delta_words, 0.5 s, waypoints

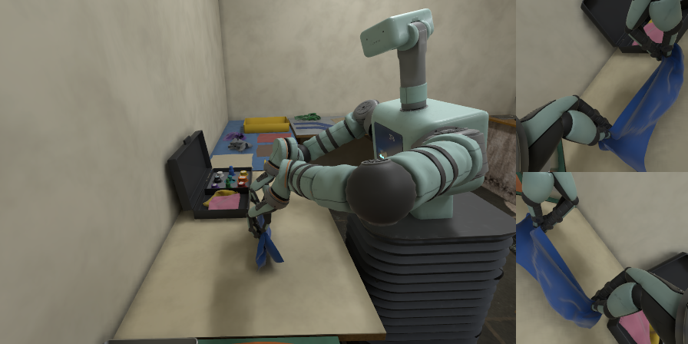R -8 442 789, 7 100 1, -99 7 -15, 0, tips 13 35 104, 18 42 105, 3 40 105. L -9 441 629, 6 100 -1, 98 -7 -16, 0, tips 11 -37 104, 18 -42 105, 2 -42 107. Base. Camera 548, -2 38 93, 100 4 0

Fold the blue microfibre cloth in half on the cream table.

R left 41 down 33 away 10 tipaway 1 tipright 3t507539474i496472483m501488492 L left 41 down 33 away 10 tipright 3t509463474i496528482m503519488 B500500500
